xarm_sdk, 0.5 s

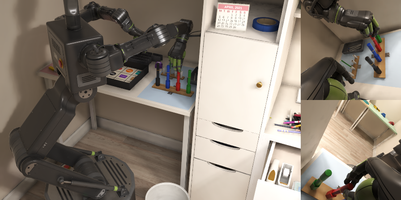R 524 -83 140, 0 0 -100, -83 -56 0, 8, tips 15 34 124, 24 57 125, 6 57 125, -10 43 57, -22 41 51. L 403 102 193, 0 -1 -100, -94 34 0, 8, tips 15 -30 125, 16 -63 126, 6 -43 74, -10 -40 66, -22 -39 59. Base. Camera -402 -1419 1006, 41 73 -55, 87 -49 0
right.set_servo_cartesian([524.5, -82.5, 140.2, 179.9, -0.1, -56.1])
right.set_gripper_position(71)
right.move_thumb(14.8, 33.6, 124.4)
right.move_index(23.6, 56.6, 125.4)
right.move_middle(6.3, 56.5, 125.2)
right.move_ring(-9.7, 42.5, 56.5)
right.move_little(-21.6, 41.4, 51.1)
left.set_servo_cartesian([403.2, 101.8, 193.4, -179.8, -0.3, -109.6])
left.set_gripper_position(72)
left.move_thumb(15.5, -30.2, 124.6)
left.move_index(15.5, -63.1, 125.7)
left.move_middle(6.4, -43.4, 74.2)
left.move_ring(-10.1, -40.3, 65.6)
left.move_little(-21.5, -39.1, 59.5)
base.move(0.0, 0.0, 0.0)

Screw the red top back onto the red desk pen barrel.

right.set_servo_cartesian([524.3, -83.8, 139.3, 180.0, 0.1, -6.3])
right.set_gripper_position(217)
right.move_thumb(14.9, 26.1, 124.5)
right.move_index(23.8, 65.5, 125.5)
right.move_middle(6.3, 65.8, 125.4)
right.move_ring(-9.7, 41.9, 59.0)
right.move_little(-21.6, 40.4, 54.0)
left.set_servo_cartesian([403.2, 101.8, 193.5, -179.8, -0.2, -109.6])
left.set_gripper_position(71)
left.move_index(15.4, -62.8, 125.6)
left.move_middle(6.4, -43.3, 73.5)
left.move_ring(-10.1, -40.3, 65.3)
left.move_little(-21.3, -39.1, 59.5)
base.move(0.1, 0.0, 0.0)
